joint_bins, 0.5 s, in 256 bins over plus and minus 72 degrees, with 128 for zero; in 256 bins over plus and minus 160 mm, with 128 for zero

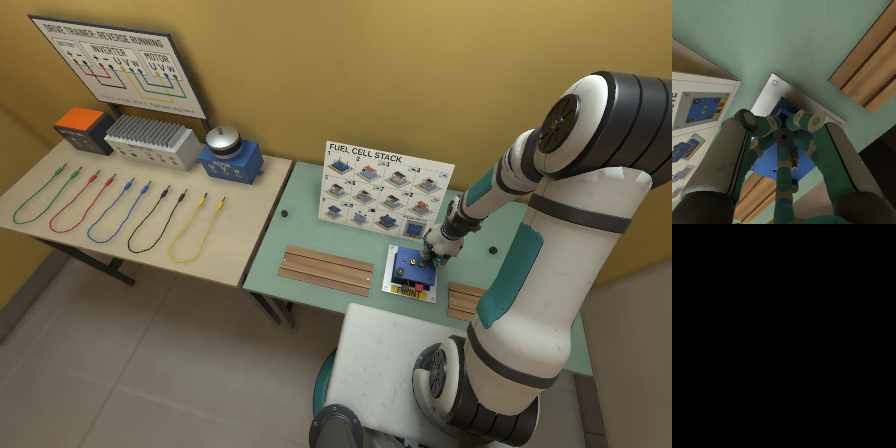R joints 2 32 130 0 18 -162, 445 -13 99, 0 0 -100, -94 35 0, 21, tips 0 -18 146, 17 -6 146, 11 16 146, -11 15 146, -18 -6 146. Torso joints 838. Base. Camera 8 204 909, 50 13 -86, 25 -97 0

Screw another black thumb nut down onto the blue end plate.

128 129 128 128 127 128 10 128 127 128 129 128 129 129 129 129 127 129 129 126 127 129 128 128 128 128
